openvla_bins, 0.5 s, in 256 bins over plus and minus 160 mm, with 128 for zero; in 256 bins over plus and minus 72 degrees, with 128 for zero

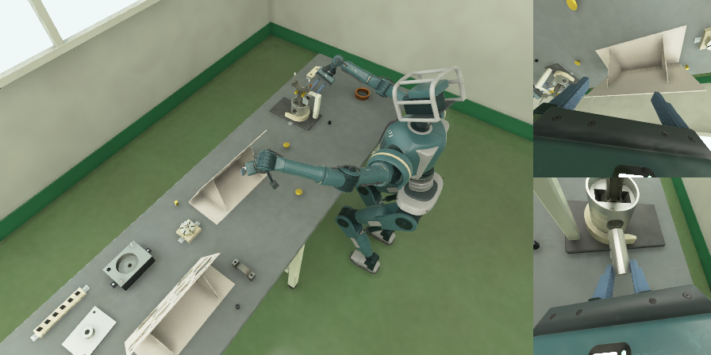R 281 -509 1997, -58 71 39, -76 -65 5, 28. L -36 -35 1344, -16 9 98, -94 27 -18, 110. Base. Camera 1409, -1 -59 -81

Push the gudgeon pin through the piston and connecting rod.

123 134 135 128 129 129 44 128 128 128 128 128 128 255 128 128 128
